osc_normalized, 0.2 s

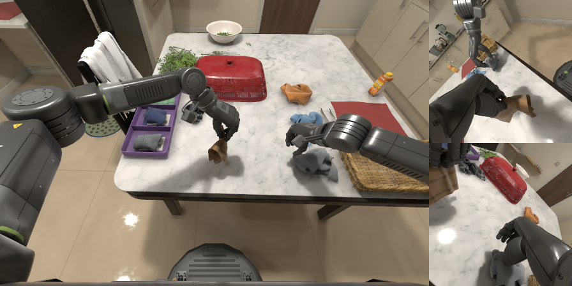R 450 -269 115, 0 0 -100, 98 20 -1, 25, tips 15 27 124, 21 67 126, 4 67 125, -13 68 122, -28 70 110. L 470 -36 151, 1 1 -100, 16 99 1, 0, tips 15 -37 125, 22 -52 126, 1 -50 127, -13 -47 121, -28 -49 110. Base. Head 0 52. Camera 79 -2 642, 60 0 -80, 0 -100 0

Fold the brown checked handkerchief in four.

[0.000, 0.000, 0.000, 0.000, 0.000, 0.000, 0.47, 0.000, 0.000, 0.000, 0.000, 0.000, 0.000, 0.000, 0.000, 0.000, 0.000, 0.000, 0.000, 0.000, 0.000, 0.000, 0.013, 0.014, 0.046, -0.010, 0.012, 0.081, 1.00, 0.000, 0.000, 0.000, 0.000, 0.000, 0.000, 0.000, 0.000, 0.000, 0.000, 0.000, 0.000, 0.000, 0.000, 0.000, 0.000, 0.000, 0.000, 0.000, 0.000]
